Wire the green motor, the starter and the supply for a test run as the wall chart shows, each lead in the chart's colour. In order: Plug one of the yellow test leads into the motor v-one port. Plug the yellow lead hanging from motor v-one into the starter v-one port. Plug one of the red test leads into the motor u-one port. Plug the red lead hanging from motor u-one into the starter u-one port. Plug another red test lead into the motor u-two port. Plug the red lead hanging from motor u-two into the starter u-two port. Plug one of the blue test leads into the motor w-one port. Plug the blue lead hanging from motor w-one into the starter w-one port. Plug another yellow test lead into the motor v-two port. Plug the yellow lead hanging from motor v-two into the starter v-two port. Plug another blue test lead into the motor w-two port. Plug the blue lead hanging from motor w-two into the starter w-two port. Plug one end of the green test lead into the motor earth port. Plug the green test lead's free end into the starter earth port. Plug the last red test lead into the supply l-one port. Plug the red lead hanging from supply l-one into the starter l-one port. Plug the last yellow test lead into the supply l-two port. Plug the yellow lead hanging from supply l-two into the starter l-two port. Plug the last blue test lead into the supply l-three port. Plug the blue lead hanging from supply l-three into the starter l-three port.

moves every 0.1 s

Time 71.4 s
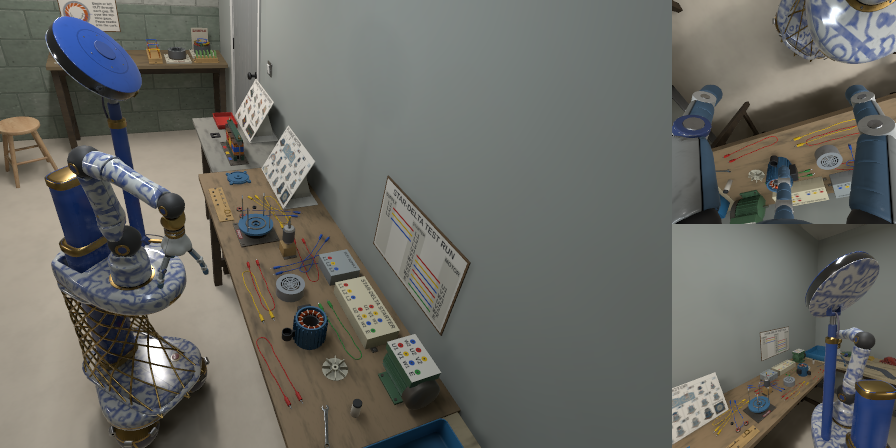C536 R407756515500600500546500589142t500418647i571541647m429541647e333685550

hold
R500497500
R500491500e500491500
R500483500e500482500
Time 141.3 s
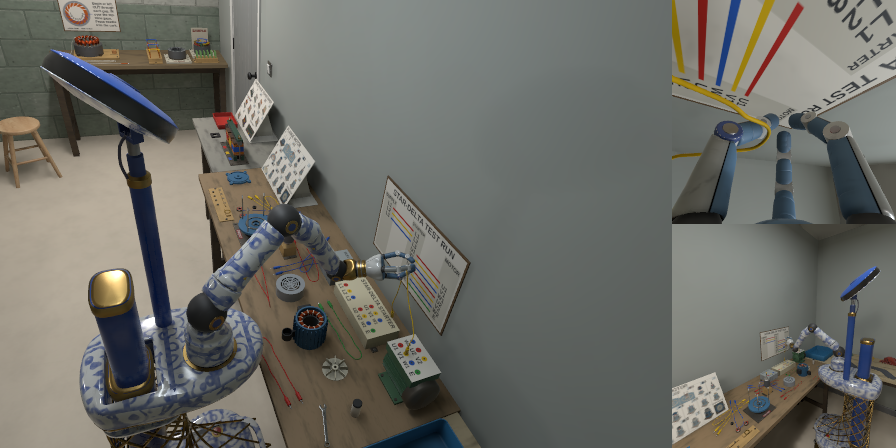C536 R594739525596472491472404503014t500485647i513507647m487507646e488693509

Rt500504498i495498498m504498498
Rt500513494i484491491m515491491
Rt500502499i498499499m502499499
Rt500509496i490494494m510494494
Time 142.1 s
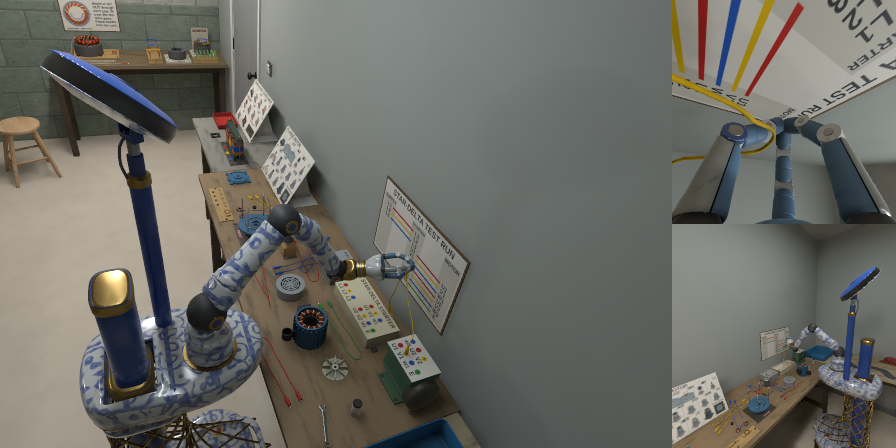C536 R594739525596472491472404503000t500492644i506503644m494503644e488693509

R494493496500497505500t500507497i490494494m510495495
R488486493500494509500t500514492i482490487m518491488
R482480489501491512500t500514492i482490487m518491487
R478478486500490515500t500496502i503502502m497503502
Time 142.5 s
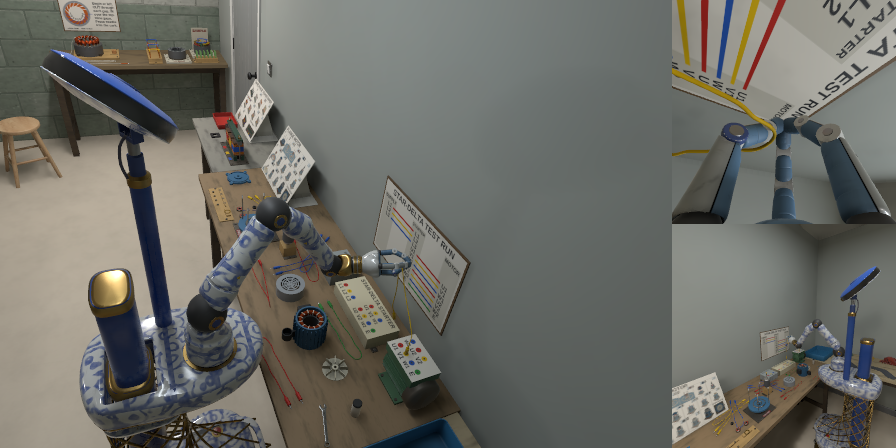C536 R590735523599483498483401500000t500493644i505503644m494503644e481683501

R475480483498489517500t500501500i496499499m503499499
R474484481496490518500t500507496i490495494m510495494
R474490480494491518500t500499501i502502501m498502502
R474494479492492518500
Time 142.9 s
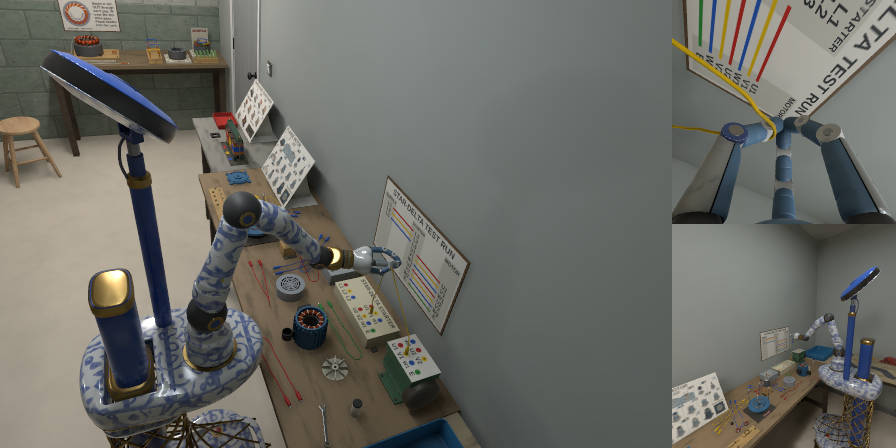C536 R579729516599508513507400505000t500491645i506503645m493503645e463668482

R473497477491493518500t500498502
R474500477490493518500t500499501
R475502477490493518500
R476502478490492517500
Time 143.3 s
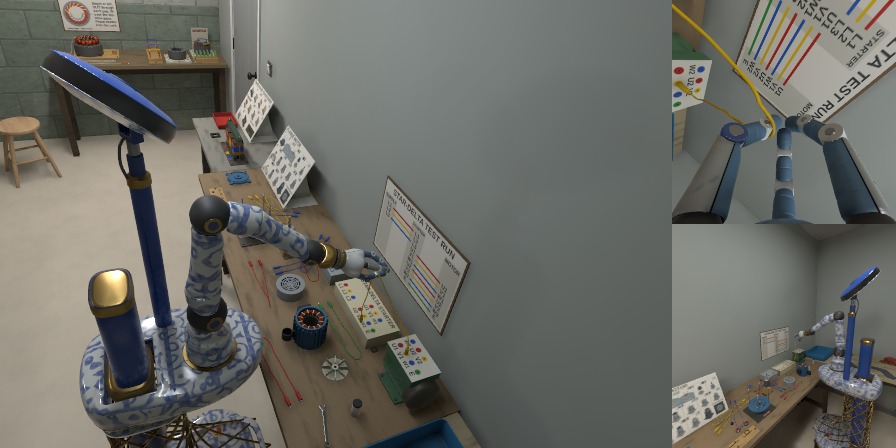C536 R568729507592534520530407520005t500488648i508505646m491505647e446664468

R476502478491492517500
R477502479492492516500t500502499
R478503481492491515500
R478505479491490515500
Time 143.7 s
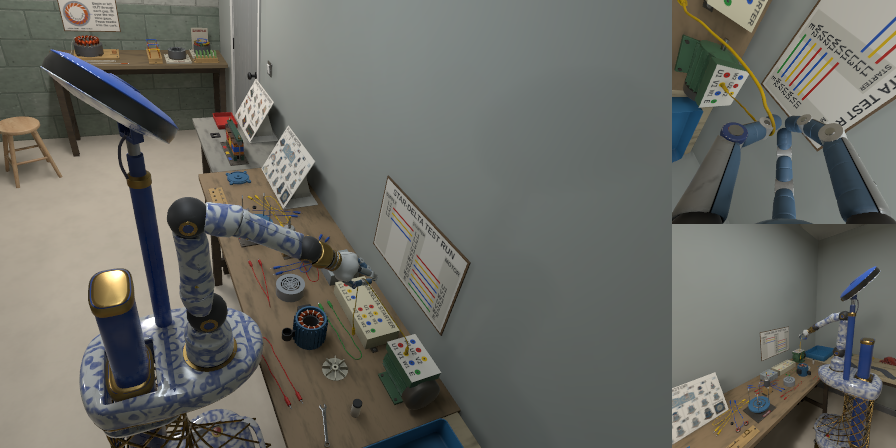C536 R556731497577558526547420538006t500488648i508505646m491505647e435664464

R478507476490489516500t500503499
R478508475489489516500
R479510476488489515500t500503499
R480512477488489514500t500502499
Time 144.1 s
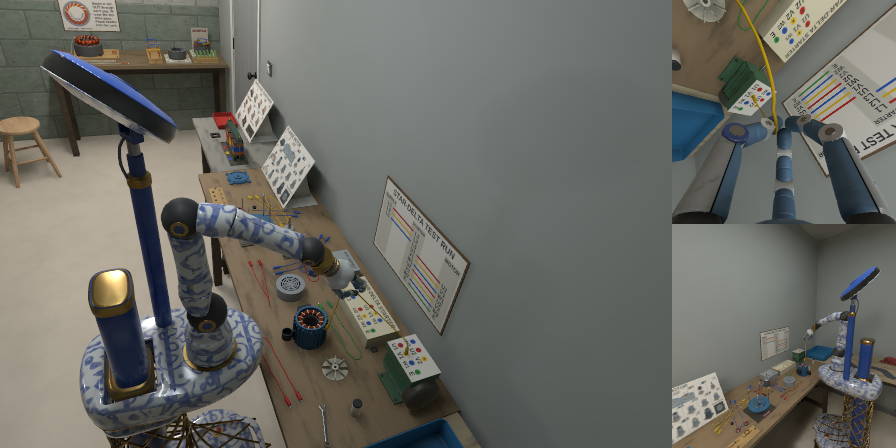C536 R546735487558577527554439557004t500490647i508505646m491505647e431664463

R481515477488488513500t500502498
R483516477487488512500
R484518477486487512500
R485519478487487512500
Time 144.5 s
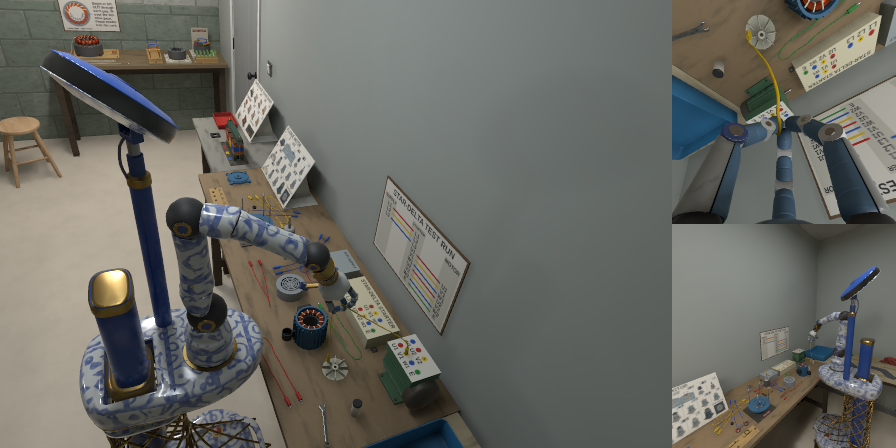C536 R538743477540589520550460577004t500491646i508505646m491506647e434664463

R485519478488487512500
R485519478488487513500
R485519478488487513500t500500501m500499499
R485519478489486513500
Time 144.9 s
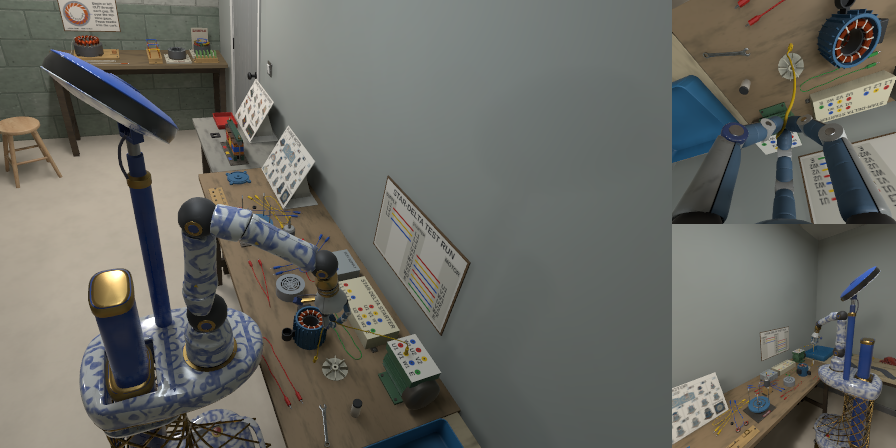C536 R533750469523597512541480589005t500491646i508505646m490506647e441664464

R484519478490486513500
R485518479491487513500m502498499
R487515483493489511500i501499501m503497499
R491510488495492508500t500500499
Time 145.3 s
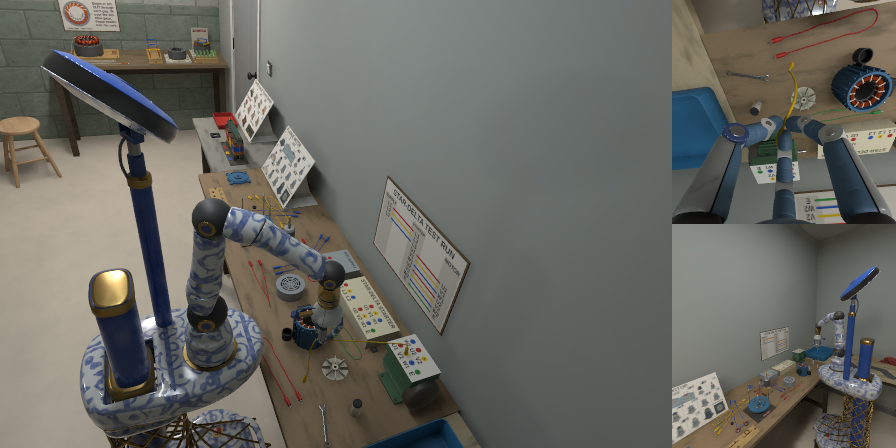C536 R526758460504600502525497597007t500490647i508506646m488508648e448664465

R494505494497496504500i501499501m504495498
R498501498m505495497
Rm501500499
Ri500500499
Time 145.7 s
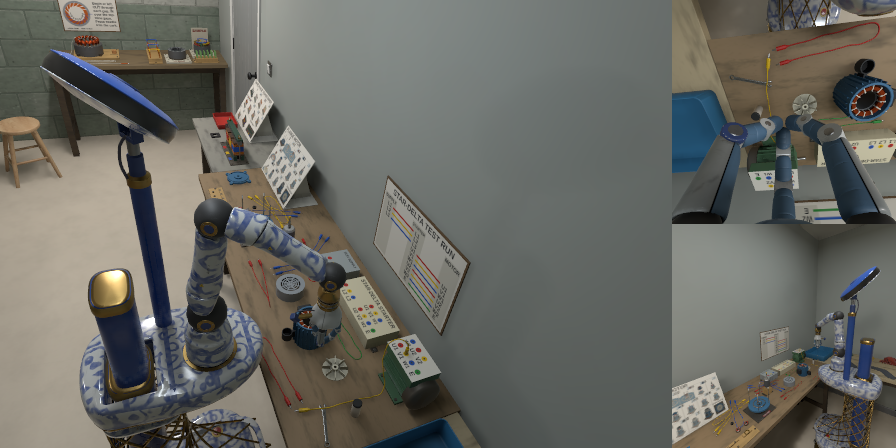C536 R525759459500600500522500598004t500490646i509505647m492504646e450664466

Rm499502501
hold
hold
hold
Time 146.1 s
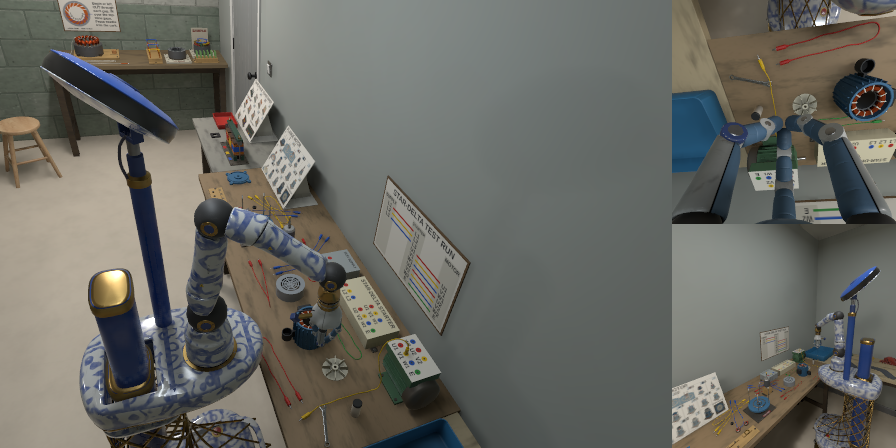C536 R525759459500600500522500598005t500490646i509505646m491505647e450664466

hold
hold
hold
hold
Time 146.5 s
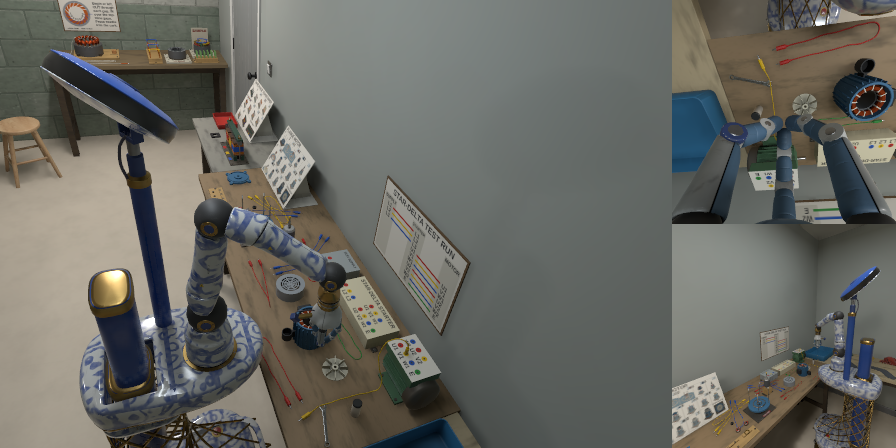C536 R525759459500600500522500598005t500490646i509505646m491505647e450664466

hold
hold
R499505497500508500500t500497501i502501501m498501500
R498511494500516501500t500492501i507504501m493504500
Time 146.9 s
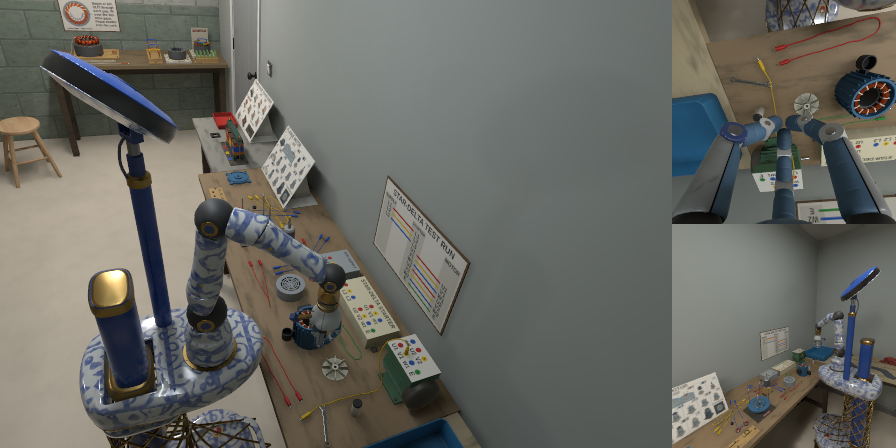C536 R524761458500600500529500596007t500488647i510506647m490506647e450664466

R498517492500524501500t500488500i510506500m489506500
R498521490499530500500m491505500
R497522489499532500500
R496522489499532500500
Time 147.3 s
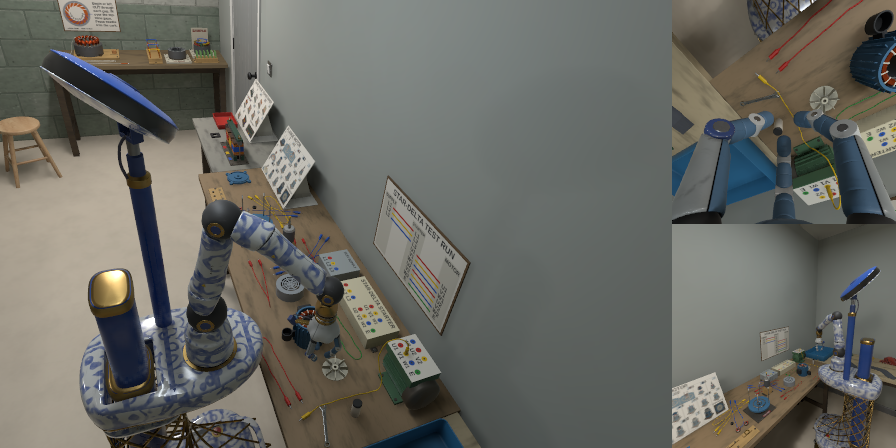C536 R523770454499600499566501575028t500478646i519511646m481511647e454665466

R497522489499532500500
R497522490499532500500
R498522490499532500500
R497522489499532499500
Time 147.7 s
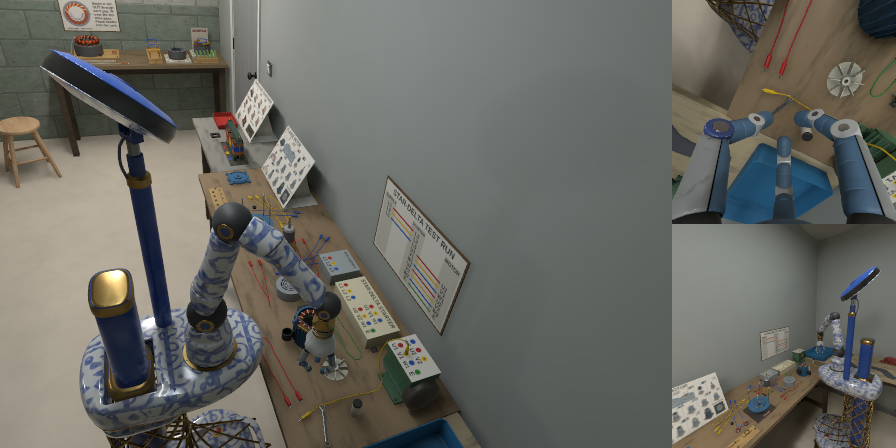C536 R522779449498600499593502536029t500477646i519511646m480511647e460666466

R497521489500532499500
R497521489500532499500
R498521490500532499500
R498521490500532499500
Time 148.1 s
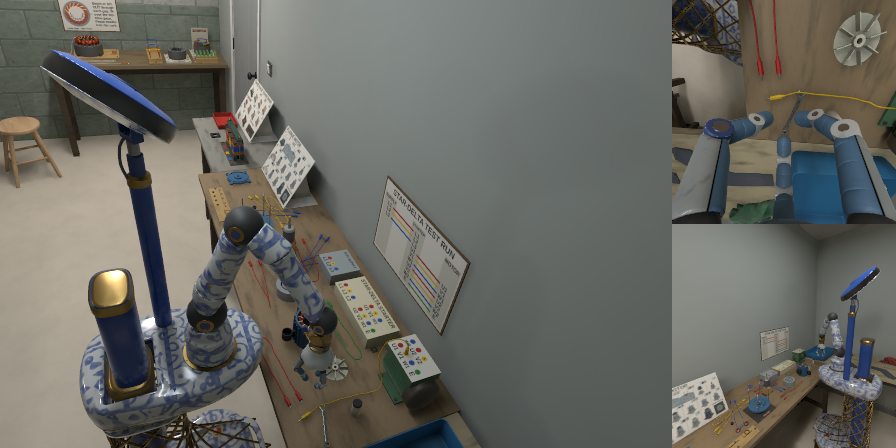C536 R521789445499600499600501490029t500477646i519511646m480511647e467668466

R497522490500532499500
R497523490500532499500
R498525491500532499500e520509496
R498527492500531499500
